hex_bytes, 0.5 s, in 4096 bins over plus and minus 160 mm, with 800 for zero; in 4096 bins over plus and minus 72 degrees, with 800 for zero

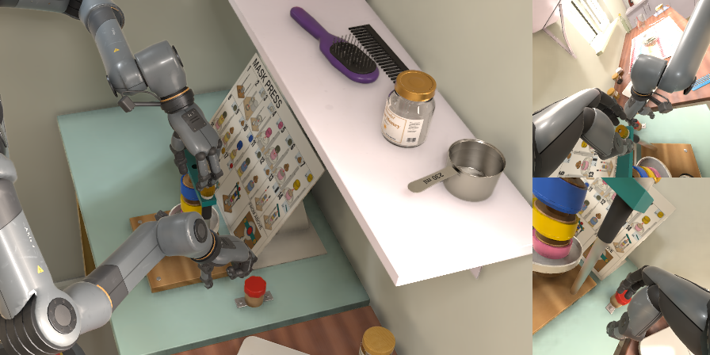R 12 1264 1060, 0 100 0, 83 0 55, 54, tips 16 11 123, 27 82 125, 6 82 124, -13 40 67. L -58 1065 1135, 0 100 0, -75 0 66, 36, tips 16 -20 124, 26 -73 125, 6 -72 125, -13 -41 63. Base. Camera 1350, 5 68 73, 100 -8 0

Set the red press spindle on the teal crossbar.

6F9AD88D18017F977B6FA800800800800800800800800800800800800B04B39AF47FC804631A4C80080080080080080080080080080180380F800800801
